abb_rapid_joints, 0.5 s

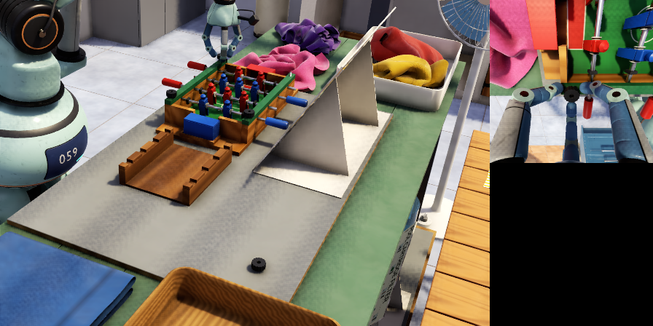R joints -66 34 94 -12 48 -166, 195 491 106, 0 0 -100, -49 -87 0, 32, tips 0 -24 146, 21 12 146, -21 12 146. Torso joints 230. Base. Camera 885 -962 726, -32 79 -52, 91 41 6
MoveAbsJ [-66.4,34.3,94.2,-12.3,48.3,-166.4], vmax, fine, tool0;
g_MoveTo 31.5;
Set_thumb [0.0,-23.6,146.1];
Set_index [20.7,11.8,146.2];
Set_middle [-20.6,12.2,146.1];
Set_torso [229.5];
Set_base [0.0,0.0,0.0];

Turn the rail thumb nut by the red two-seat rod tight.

MoveAbsJ [-66.4,34.3,94.2,-12.2,48.3,-163.8], vmax, fine, tool0;
g_MoveTo 22.4;
Set_thumb [0.0,-18.3,146.1];
Set_index [16.7,9.8,146.2];
Set_middle [-17.6,10.2,146.1];
Set_base [-0.1,0.0,0.0];
